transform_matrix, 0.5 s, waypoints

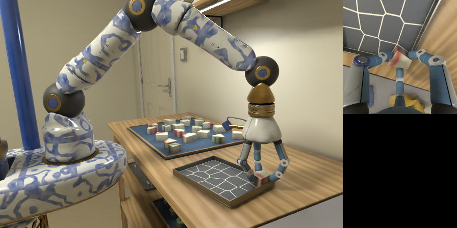R 487 -335 36, 2 -1 -100, 100 -5 2, 41, tips 0 -28 146, 25 15 146, -25 15 146. Base. Camera 61 -760 310, 40 90 -19, 91 -41 -4
matrix: 0.054 0.998 0.017 0.487 0.998 -0.054 -0.013 -0.335 -0.012 0.018 -1.000 0.036; gripper: 0.041; thumb: 0.000 -0.028 0.146; index: 0.025 0.015 0.146; middle: -0.025 0.015 0.146
base: 0.000 0.000 0.000

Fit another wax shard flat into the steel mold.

matrix: 0.054 0.998 0.017 0.486 0.998 -0.054 -0.013 -0.335 -0.012 0.018 -1.000 0.059; gripper: 0.043; thumb: 0.000 -0.029 0.146; middle: -0.025 0.014 0.146
